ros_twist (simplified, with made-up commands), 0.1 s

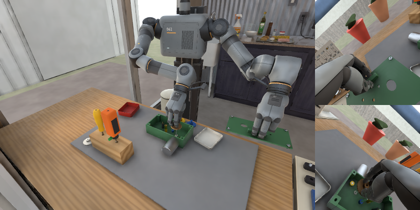R 595 146 98, 4 0 -100, 98 -17 4, 13, tips 15 30 124, 25 60 125, 6 59 124, -13 42 57. L 615 446 163, 0 0 -100, -99 16 0, 6, tips 18 -37 124, 25 -60 124, 6 -58 124, -13 -38 60. Camera 1143 325 548, -76 -38 -53, -42 91 -4

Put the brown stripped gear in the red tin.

right_twist: {linear: {x: -0.019, y: -0.057, z: -0.001}, angular: {x: 0.00, y: 0.00, z: 0.04}}
right_gripper: {position: 0.000}
right_thumb: {thumb_x: 0.000, thumb_y: 0.000, thumb_z: 0.000}
right_index: {index_x: 0.000, index_y: 0.000, index_z: 0.000}
right_middle: {middle_x: 0.000, middle_y: 0.000, middle_z: 0.000}
right_ring: {ring_x: 0.000, ring_y: 0.000, ring_z: 0.000}
left_twist: {linear: {x: -0.001, y: 0.001, z: 0.000}, angular: {x: 0.00, y: 0.00, z: 0.00}}
left_gripper: {position: 0.000}
left_thumb: {thumb_x: 0.000, thumb_y: 0.000, thumb_z: 0.000}
left_index: {index_x: 0.000, index_y: 0.000, index_z: 0.000}
left_middle: {middle_x: 0.000, middle_y: 0.000, middle_z: 0.000}
left_ring: {ring_x: 0.000, ring_y: 0.000, ring_z: 0.000}
